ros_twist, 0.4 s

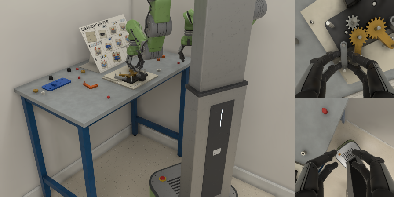R 344 -144 89, 0 0 -100, -59 -81 0, 36, tips 19 -26 147, 18 26 146, -18 26 147, -18 -26 147. L 484 145 33, -1 0 -100, 5 100 0, 14, tips 18 13 147, 18 -17 147, -18 -15 146, -18 15 146. Base. Camera -1126 855 776, 79 -39 -48, -45 -90 -1

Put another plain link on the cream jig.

right_twist: {linear: {x: 0.000, y: 0.000, z: 0.000}, angular: {x: 0.00, y: 0.00, z: 0.00}}
right_gripper: {position: 0.036}
right_thumb: {thumb_x: 0.000, thumb_y: 0.000, thumb_z: 0.000}
right_index: {index_x: 0.000, index_y: 0.000, index_z: 0.000}
right_middle: {middle_x: 0.000, middle_y: 0.000, middle_z: 0.000}
right_ring: {ring_x: 0.000, ring_y: 0.000, ring_z: 0.000}
left_twist: {linear: {x: 0.001, y: 0.000, z: 0.015}, angular: {x: 0.00, y: 0.00, z: 0.00}}
left_gripper: {position: 0.042}
left_thumb: {thumb_x: 0.000, thumb_y: 0.042, thumb_z: -0.002}
left_index: {index_x: 0.000, index_y: -0.028, index_z: 0.001}
left_middle: {middle_x: 0.000, middle_y: -0.037, middle_z: 0.000}
left_ring: {ring_x: 0.000, ring_y: 0.038, ring_z: 0.000}
cmd_vel: {linear: {x: 0.000, y: 0.000}, angular: {z: 0.000}}
